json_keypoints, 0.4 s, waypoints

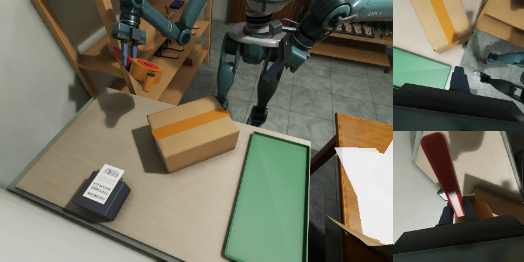R 533 -417 249, 65 8 -76, -70 44 -56, 22. L 510 72 292, 4 -37 -93, -100 -9 0, 0. Base. Camera 1042 23 682, -55 -20 -81, -32 95 -1
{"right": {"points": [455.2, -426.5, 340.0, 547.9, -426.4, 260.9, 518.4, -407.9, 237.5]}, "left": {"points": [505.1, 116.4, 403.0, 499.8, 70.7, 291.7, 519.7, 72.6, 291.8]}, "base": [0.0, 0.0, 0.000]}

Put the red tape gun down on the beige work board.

{"right": {"points": [464.8, -456.3, 323.4, 541.7, -454.5, 230.7, 536.3, -434.9, 228.8]}, "left": {"points": [504.8, 116.6, 403.0, 499.0, 70.8, 291.8, 519.8, 72.8, 291.9]}, "base": [-0.1, 0.0, 0.000]}
